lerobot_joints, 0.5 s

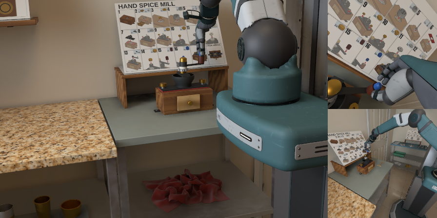R joints 100 45 69 28 3, -53 -712 1045, 3 -1 -100, -21 -98 1, 27, tips 15 26 125, 21 68 126, 4 67 126. Torso joints 672. Base. Camera 468 748 1273, -23 -93 -28, -97 25 -5
{"j1.pos": 100.3, "j2.pos": 45.4, "j3.pos": 69.3, "j4.pos": 27.9, "j5.pos": 2.5, "grip.pos": 28, "thumb_x.pos": 15.4, "thumb_y.pos": 25.9, "thumb_z.pos": 124.5, "index_x.pos": 20.8, "index_y.pos": 67.8, "index_z.pos": 125.7, "middle_x.pos": 3.8, "middle_y.pos": 67.2, "middle_z.pos": 125.6, "t1.pos": 671.7, "forward.pos": 0.0, "left.pos": 0.0, "turn_left.pos": 0.0}

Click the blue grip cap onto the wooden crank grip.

{"j1.pos": 100.3, "j2.pos": 45.1, "j3.pos": 69.0, "j4.pos": 28.5, "j5.pos": 2.5, "grip.pos": 23, "thumb_x.pos": 15.4, "thumb_y.pos": 27.5, "thumb_z.pos": 124.5, "index_x.pos": 20.9, "index_y.pos": 64.2, "index_z.pos": 125.6, "middle_x.pos": 3.8, "middle_y.pos": 64.8, "middle_z.pos": 125.6, "t1.pos": 671.7, "forward.pos": 0.0, "left.pos": 0.0, "turn_left.pos": 0.0}
